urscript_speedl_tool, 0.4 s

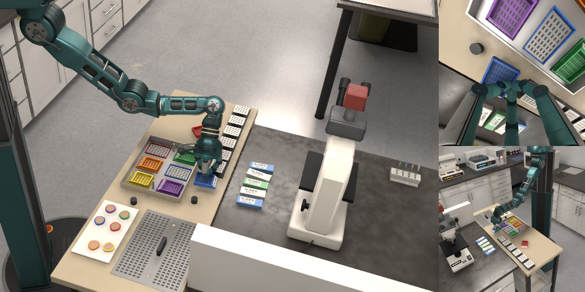R 52 1187 1196, 2 100 1, 19 -1 98, 0, tips 0 -11 152, 6 3 152, -6 3 151. Base. Camera 2136, 5 66 75, 100 -8 0

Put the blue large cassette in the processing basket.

speedl(in_tool([-0.018, 0.007, -0.042, -0.27, -0.27, 1.04]), a=5)
rq_move(208)
set_thumb([0.000, 0.000, 0.000])
set_index([0.000, 0.000, 0.000])
set_middle([0.000, 0.000, 0.000])
set_base([0.000, 0.000, 0.000])
